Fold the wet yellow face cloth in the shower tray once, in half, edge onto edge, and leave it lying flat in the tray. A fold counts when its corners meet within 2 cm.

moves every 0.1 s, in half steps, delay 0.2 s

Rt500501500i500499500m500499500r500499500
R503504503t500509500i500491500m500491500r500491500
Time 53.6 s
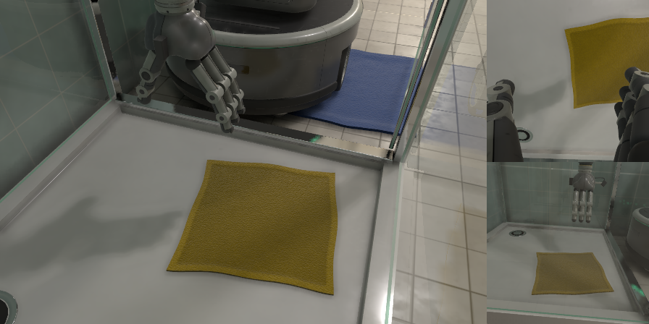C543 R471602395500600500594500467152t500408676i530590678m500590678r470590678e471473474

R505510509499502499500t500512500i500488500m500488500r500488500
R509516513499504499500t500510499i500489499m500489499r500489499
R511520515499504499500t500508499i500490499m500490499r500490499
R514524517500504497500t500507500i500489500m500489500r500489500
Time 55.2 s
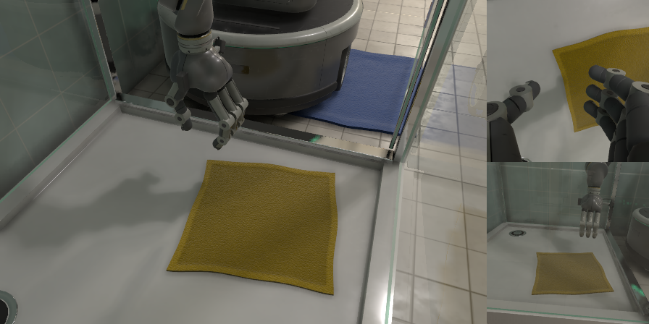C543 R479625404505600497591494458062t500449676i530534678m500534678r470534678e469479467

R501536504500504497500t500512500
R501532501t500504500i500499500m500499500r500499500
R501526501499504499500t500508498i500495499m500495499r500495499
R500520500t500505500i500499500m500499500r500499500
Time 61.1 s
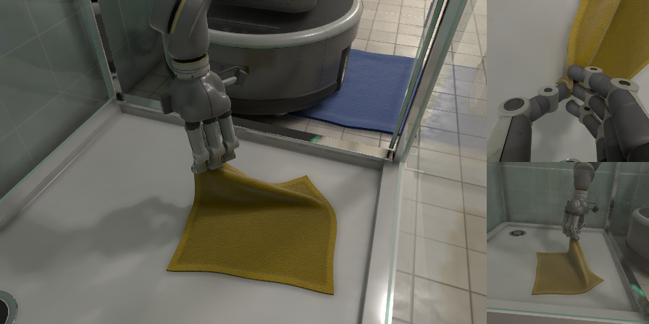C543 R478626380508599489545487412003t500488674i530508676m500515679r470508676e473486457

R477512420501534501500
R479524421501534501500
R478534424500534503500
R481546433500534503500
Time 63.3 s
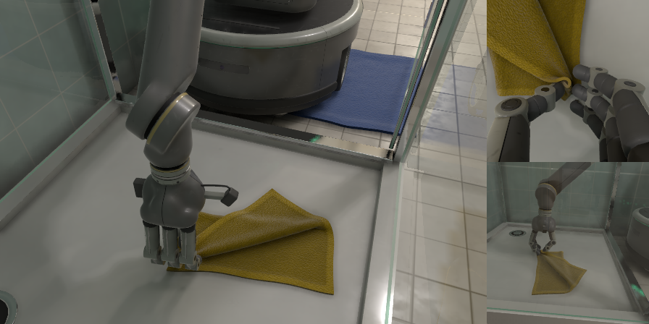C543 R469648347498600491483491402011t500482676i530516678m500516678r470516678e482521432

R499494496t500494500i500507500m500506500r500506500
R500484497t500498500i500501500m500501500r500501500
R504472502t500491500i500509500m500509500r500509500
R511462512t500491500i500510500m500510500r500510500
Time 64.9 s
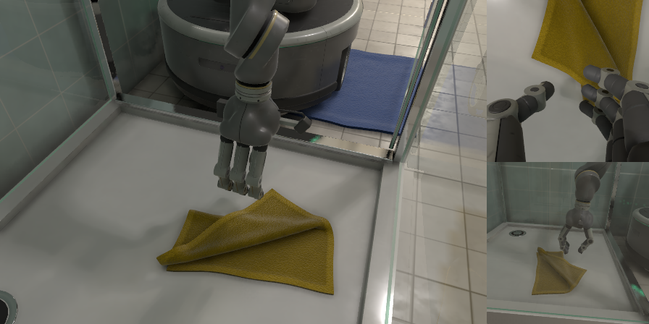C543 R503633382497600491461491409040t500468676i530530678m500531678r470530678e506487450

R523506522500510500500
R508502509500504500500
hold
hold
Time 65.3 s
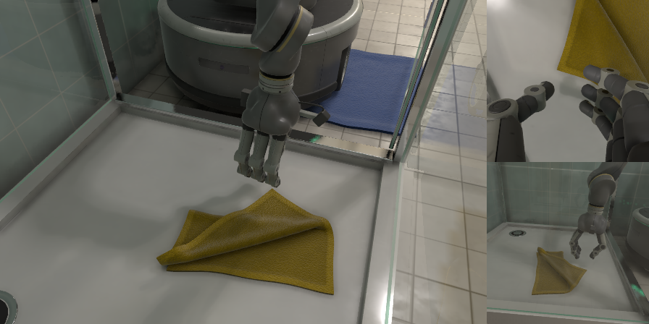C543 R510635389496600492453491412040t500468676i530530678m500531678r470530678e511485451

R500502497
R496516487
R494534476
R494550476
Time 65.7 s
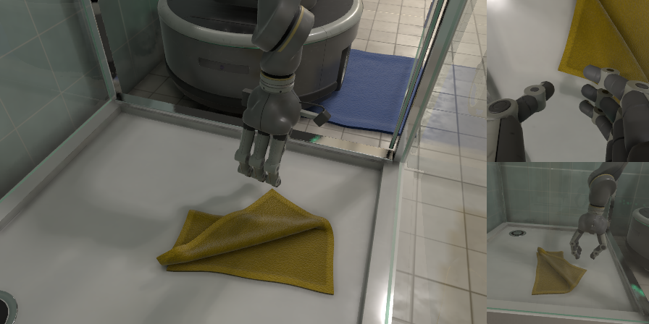C543 R510636389496600492453491412040t500468676i530530678m500531678r470530678e511487450

R495556480
R496550487
R499540493
R499526496
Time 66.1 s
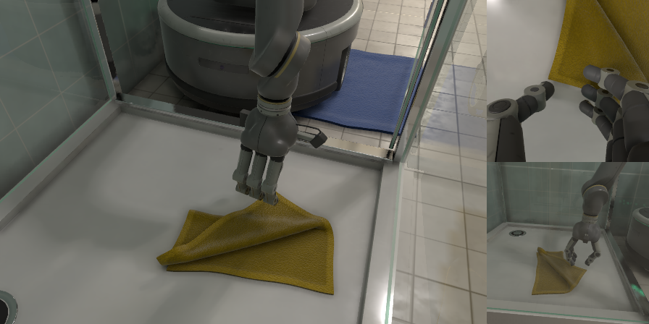C543 R509645384496600493453492412040t500468676i530530678m500531678r470530678e510494444

R499516499t500501500
Rt500504500i500498500m500498500r500499500
R497508497499500501500t500503500i500496500m500497500r500497500
R496508496497500503500t500502500i500499500m500499500r500499500
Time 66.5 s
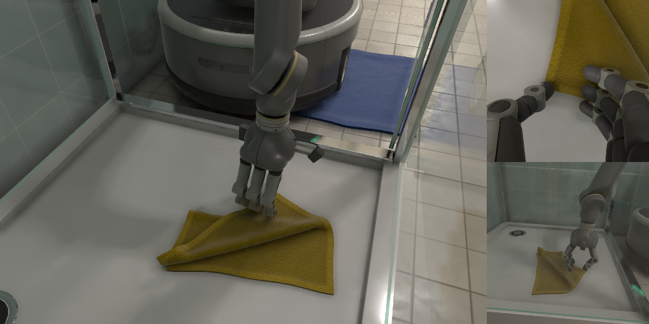C543 R508651383496600493453492412040t500468676i530530678m500531678r470530678e510499441

R496508496t500505499i500497499m500497499r500497499
R496508496494500503500t500509498i500496499m500495499r500495499
R495508494t500509498i500496499
R496506496494500503500i500496499m500496499
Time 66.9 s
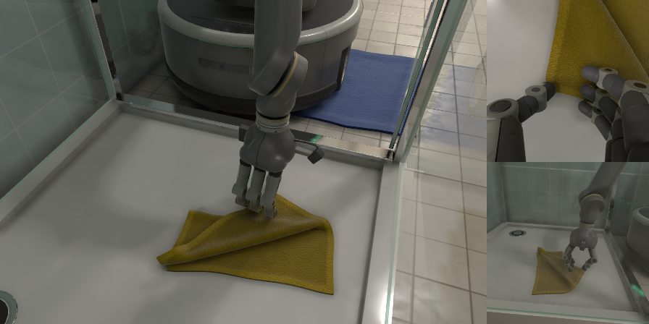C543 R508651382496600493453491412035t500470675i530528678m500528678r470528678e510499441

R496504496t500502500m500498500r500498500
R497504494496500504500t500503500i500497500m500497500r500497500
R496504496496500504500t500503500i500497500m500497500r500497500
R497504497494500503500t500503500i500497500r500497500
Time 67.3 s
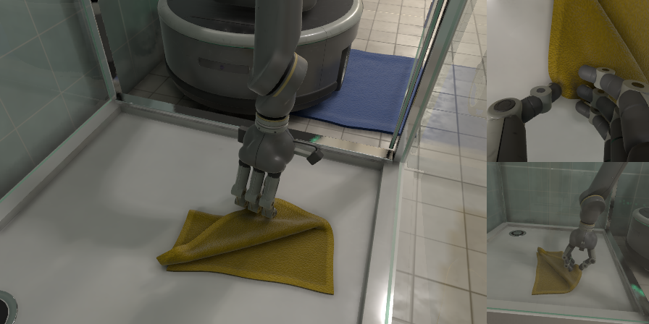C543 R507652381495599490453488413021t500479673i530523677m500523677r470524677e511499441

R496504496494500503500i500497500m500497500r500497500
R497502497494500503500t500502501r500497500
R497502497t500502501i500498500m500497500
Ri500498500r500498500
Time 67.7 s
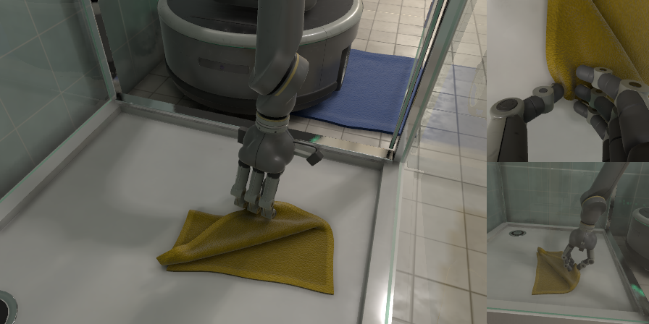C543 R507652380493599486453485413015t500483672i530520677m500520677r470520677e513499441

Rt500502500i500497500m500497500r500497500
Rt500502500i500497500
Rt500502500i500497500m500497500r500497500
Rt500502500
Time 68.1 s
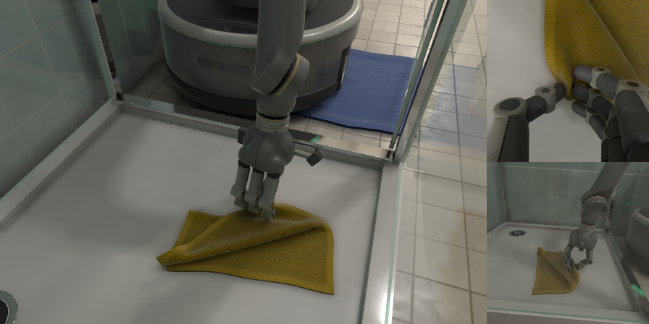C543 R507652379492599485453483413009t500485672i530517677m500517677r470518677e514499441

Rt500502500i500498499m500497499r500498499
Rt500502500r500498499
Ri500498500m500497499
Rt500502500r500499500
Rr500499500
Rt500502500i500499500m500496499r500499500
R500500500499498501500i500499500r500499500
R500492497501484501500t500502500r500499500
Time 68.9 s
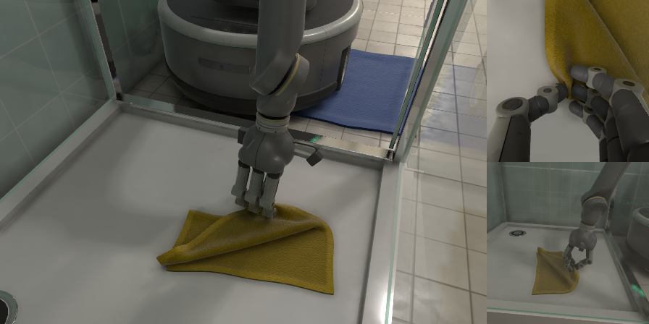C543 R507652379492599485453483413004t500488673i530513677m500516677r470513676e514499441

R503480492503470500500i500499500
R509472478503466500500t500503499i500499500m500495499r500499500
R517470465503464500500i500498500
R521472458503464500500r500499500
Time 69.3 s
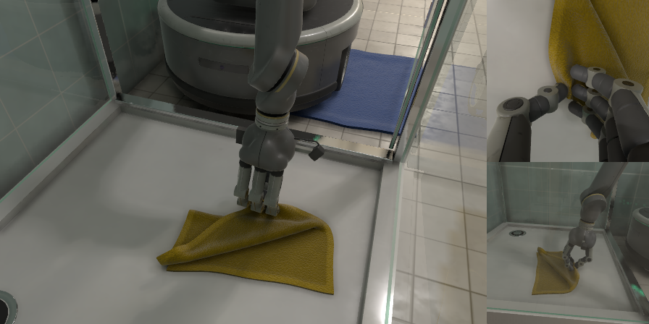C543 R507649378494599485467484407004t500488673i530512677m500516677r470512676e511498442

R521476453503464500500t500504499r500499500
R524482450503464500500
R524486450503464500500m500495499r500499500
R526490449501464499500i500499500m500494498r500499500
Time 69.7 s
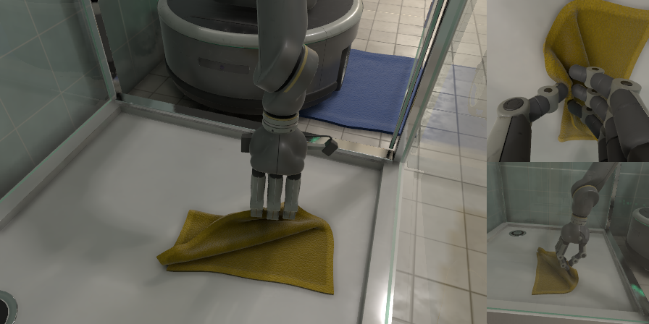C543 R512643368498599486495486401004t500489673i530510677m500515678r470511676e506498441

R524492447501466499500t500504499
R526496449503464500500r500499500
R526498449501464501500
R526502449500464500500m500493498r500499500
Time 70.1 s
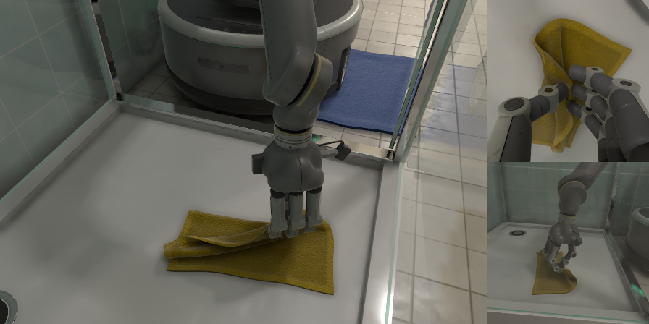C543 R518641357501599488522488403003t500489674i530509677m500516678r470510676e502505437

R526506449501464499500t500505498i500499500
R524512447501464499500
R524516450500464500500r500499500
R520520460501464501500
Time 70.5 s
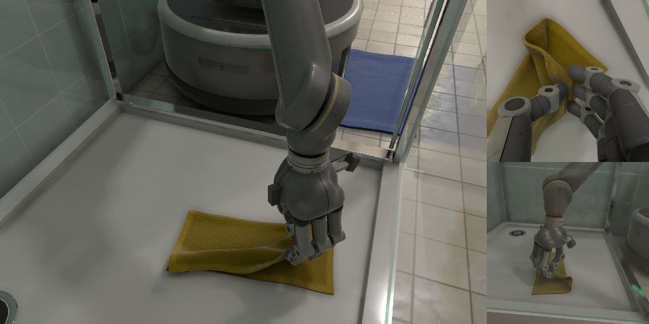C543 R524642345504599491548490413003t500489674i530509677m500516678r470509676e502516432

R515520469501468501500
R509520483500480500500i500499500
R503516492
hold
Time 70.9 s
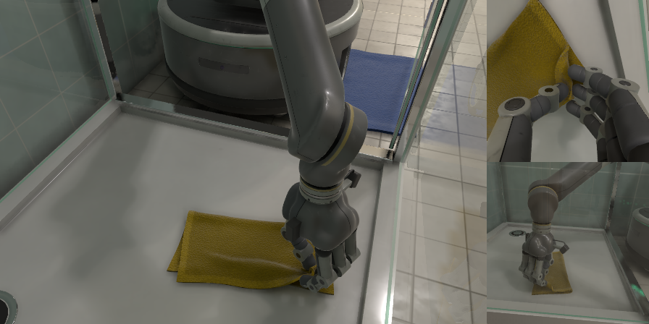C543 R528647337506600494569492428003t500489674i530508677m500516678r470509676e504533427

R501502499
hold
R500500500
hold
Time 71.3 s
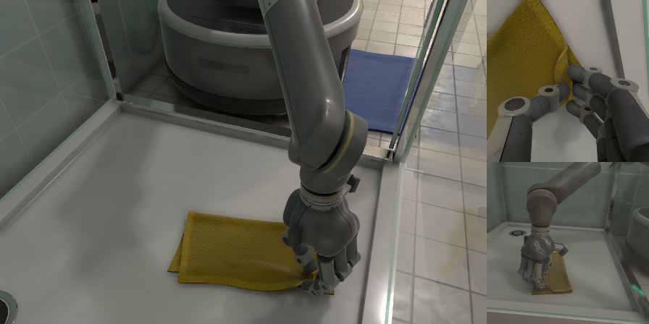C543 R528648336506600494569491429003t500489674i530508676m500516678r470509676e504534427

Rt500502499i500502500m500495498r500502500
Rt500496501i500506501m500498499r500505501
Rt500492502i500509502m500501500r500508502
Rt500492502
Rt500493502m500502500
Rt500494501i500505500m500504500r500504501
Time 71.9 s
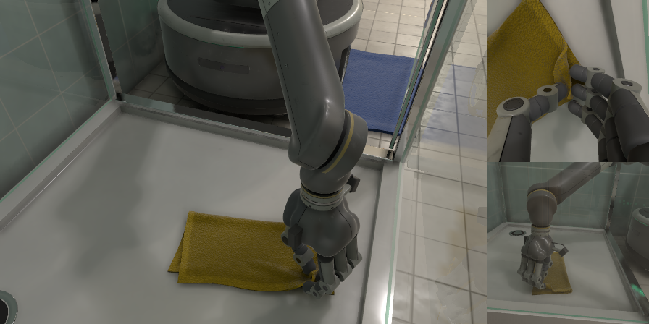C543 R528648336506600493569491429007t500486675i530513677m500515678r470513677e504534427

R501500499m500504500r500504500
R503498497t500497500i500504500r500504500
R501490499t500496500i500505500m500504500r500505500
R501480499i500503500
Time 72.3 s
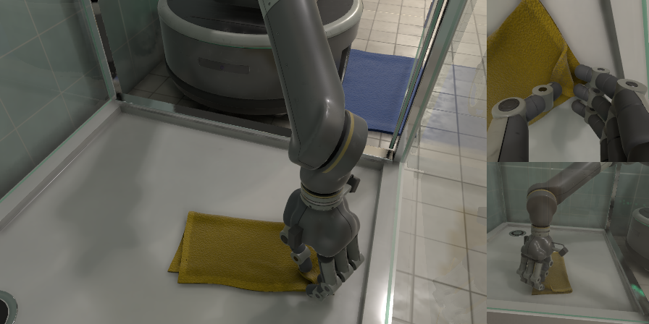C543 R528648336506600493569491429017t500478676i530519678m500519678r470519678e504534427

R499468499t500495500i500504500m500505500r500505500
R494460500i500503500r500503500
R482450501503510500500
R467442503503520500500
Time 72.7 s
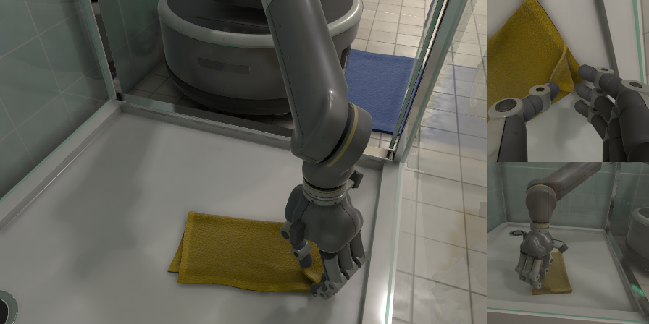C543 R528642336506600493569491429027t500474676i530524678m500524678r470524678e504530427

R449448504503526500500
R438460504503532500500
R429476506504534502500
R425484505504534502500
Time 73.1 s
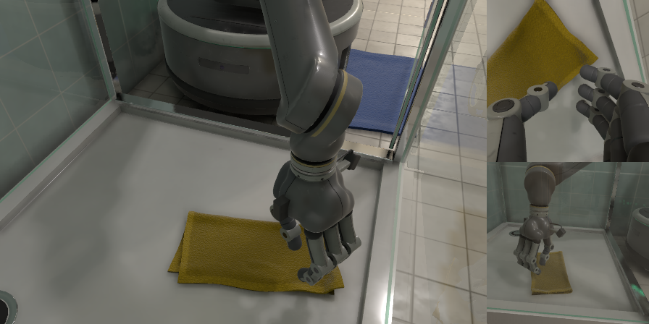C543 R519631336505600494557492418030t500472676i530525678m500526678r470525678e500521430

R422494504503534500500
R421498506503534500500
R422504504504534502500
R422510504504534502500
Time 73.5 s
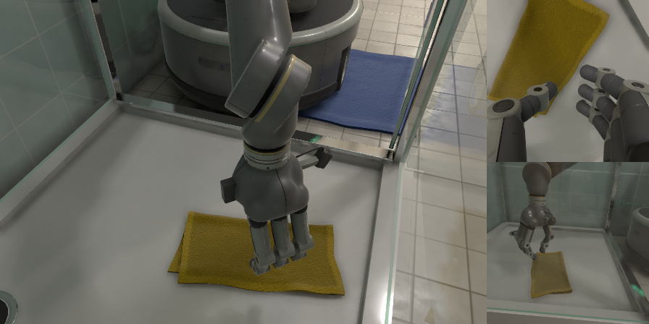C543 R504628337503600495536494407030t500472676i530525678m500526678r470525678e495519431

R425516505503534500500
R425518505501534501500
R433522505504532502500
R442522502504532502500
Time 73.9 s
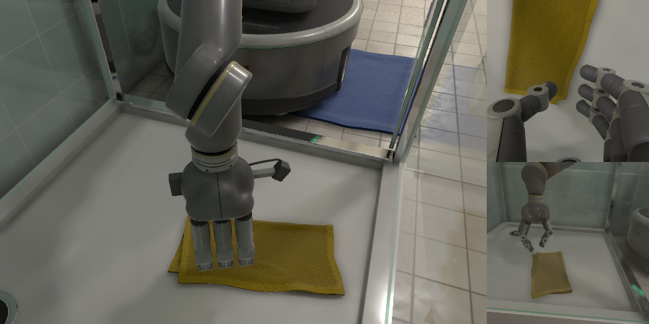C543 R487630338502600497510497401030t500472676i530525678m500526678r470525678e489521431

R462526503501534501500
R477524502501532501500
R490514501501518501500
R497504500
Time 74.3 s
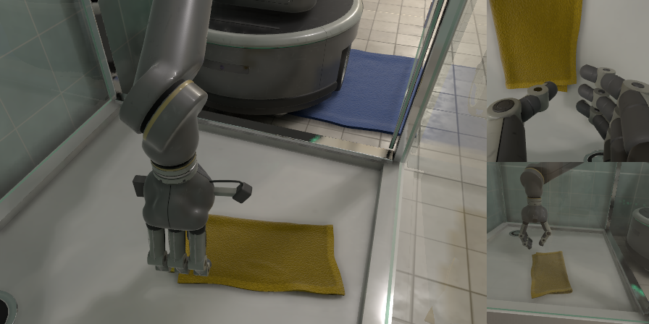C543 R474636339500600499481499402030t500472676i530525678m500526678r470525678e485528429

R501498499500500500500
hold
R500500500
R499504501
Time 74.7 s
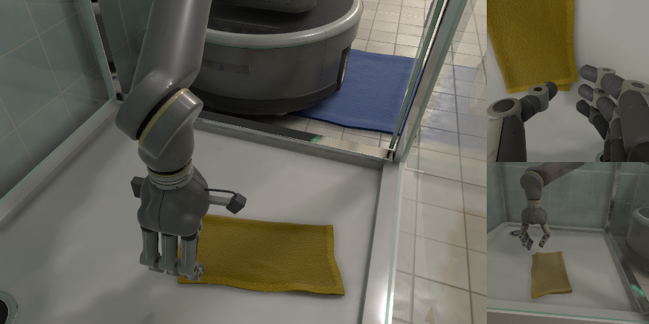C543 R473637339500600500476500403030t500472676i530525678m500526678r470525678e485529429

R494522503504500499500
R491544505509498497500
R494554505509496497500
R496548501509496497500
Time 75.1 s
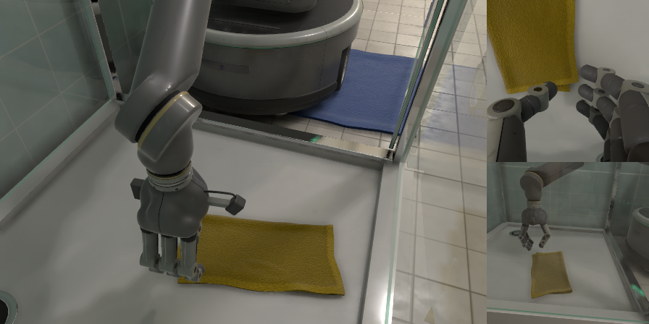C543 R472641340501600503476503403030t500472676i530525678m500526678r470525678e485536428

R497534500507498499500
R500520500
R501506499
hold
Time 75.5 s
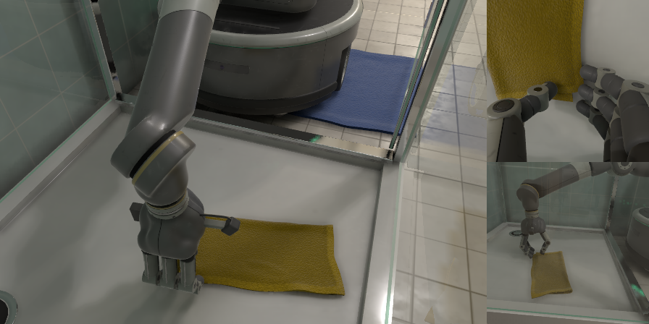C543 R471650340502600508478509403030t500472676i530525678m500526678r470525678e485549427

hold
hold
R500502500
R500504500
hold
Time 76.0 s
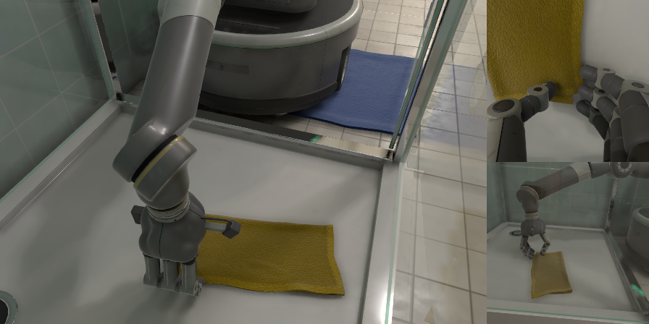C543 R471651340502600508478508403030t500472676i530525678m500526678r470525678e485549427

hold
R497500500503500500500
R494500503
R491502505503500500500
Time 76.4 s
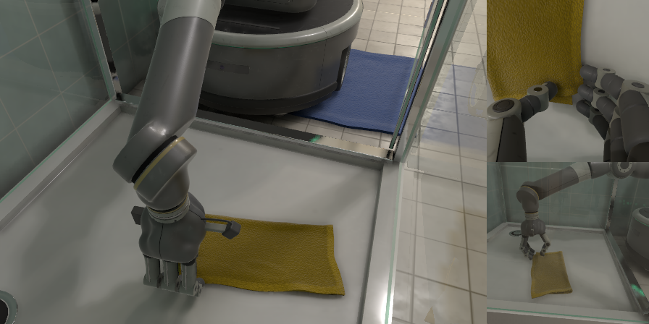C543 R471651340502600508478509403030t500472676i530525678m500525678r470525678e485551427

R489500505504500499500t500500499
R490502507
R490500507503500500500
R490500507
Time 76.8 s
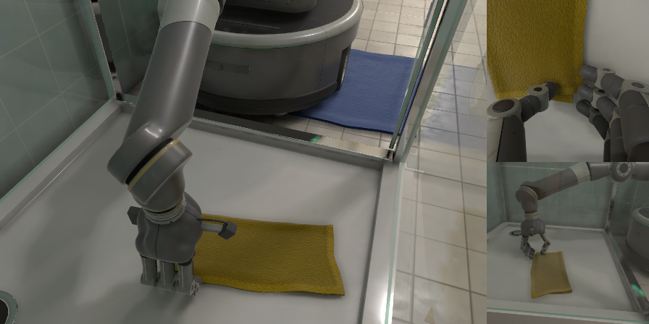C543 R470651341502599511478511403030t500472676i530525678m500525678r470525678e485553427

R490502507
R491500505t500500501m500501500
R496500504
R497500503
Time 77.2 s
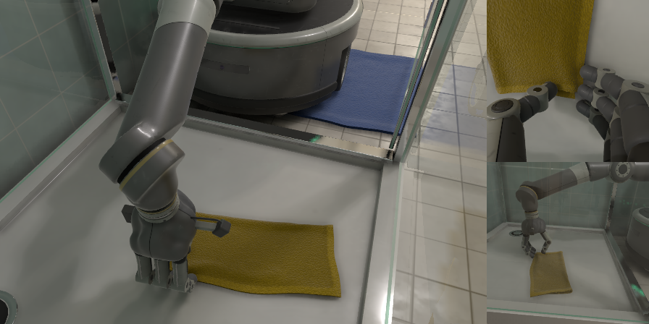C543 R467651343502599512478512403030t500472675i530525678m500525678r470525678e483552427

hold
hold
hold
R500492500
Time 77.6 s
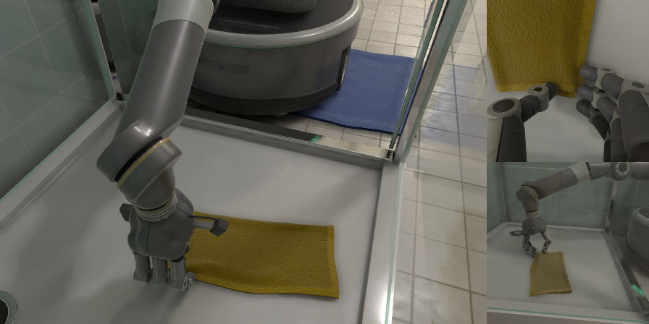C543 R467651343502599512478512403030t500472676i530525678m500525678r470525678e483552427

R500484500t500496500i500504500m500505501r500504500
R499480501499512501500t500488500i500512500m500514500r500512500
R498480507497526503500t500487500i500513500r500513500
R494476517497530506500
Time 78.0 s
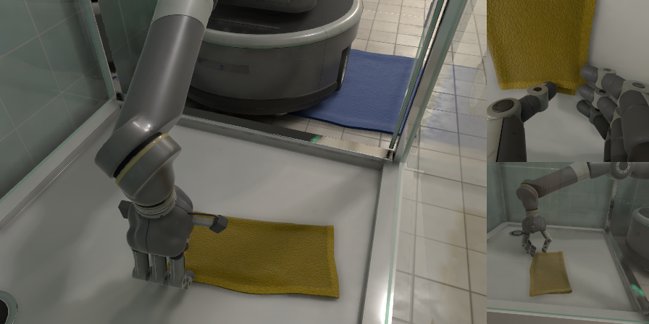C543 R467648343502599512474512404039t500468676i530530678m500531678r470530678e483548427

R489476527497530506500m500503500e488420514
R486480538497530506500
R484484545497530506500
R484492545497530506500
